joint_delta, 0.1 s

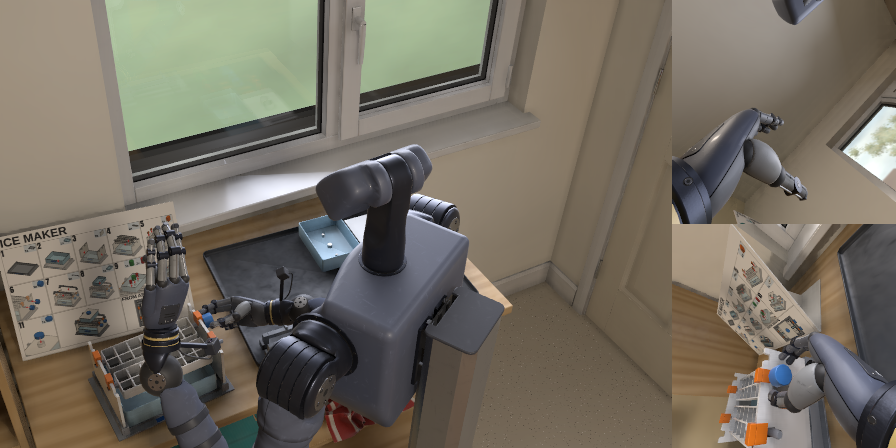R joints -6 13 -15 91 86 -14 29, 528 -88 108, 43 90 0, 85 -40 -34, 50, tips 15 14 124, 24 79 125, 6 80 125, -10 41 63, -22 40 56. L joints 1 14 7 138 -26 30 51, 393 168 589, 73 -49 47, 56 4 -83, 96, tips 15 12 123, 21 -106 124, 4 -106 125, -13 -107 122, -28 -104 102. Torso joints 814. Base. Camera -403 930 1532, 39 -66 -64, -85 -53 3

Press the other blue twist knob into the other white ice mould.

R485512515511536489471501t500500500i500500500m500501500r500500501l500500501 L500500499501500499500500 B500500500
